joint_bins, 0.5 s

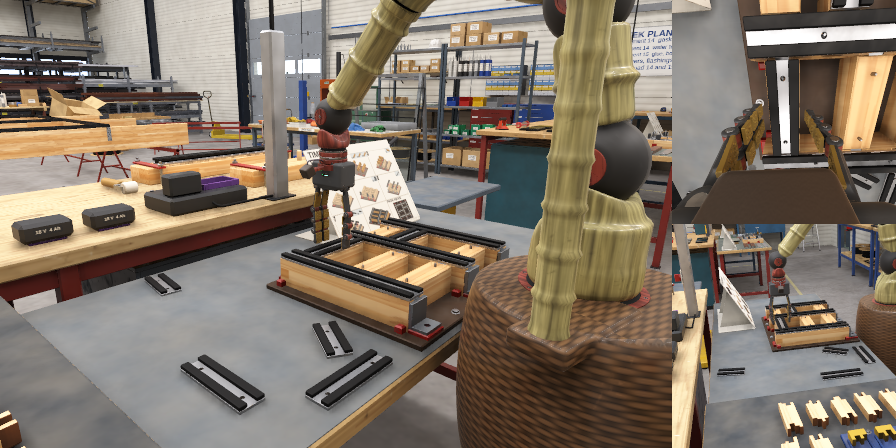R joints -10 11 38 90 0 40 87, 570 92 102, 0 0 -100, -98 -22 0, 63. Torso joints 204. Base. Camera -300 708 436, 78 -56 -27, -58 -81 0

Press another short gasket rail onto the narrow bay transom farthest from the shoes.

106 146 114 102 128 148 102 122 128 128 128 128
